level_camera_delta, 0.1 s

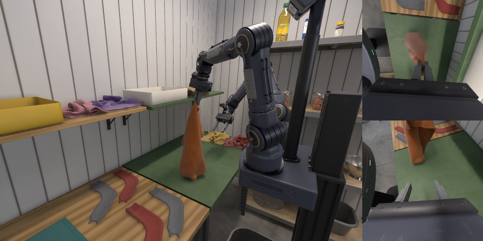R 254 369 1105, -50 69 -52, -69 5 72, 59. L 85 152 922, -18 98 11, -78 -21 60, 6. Base. Camera 585, 0 27 96, 100 -1 0

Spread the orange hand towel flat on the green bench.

R499499498499492503500 L500508502502485497501 B500500500
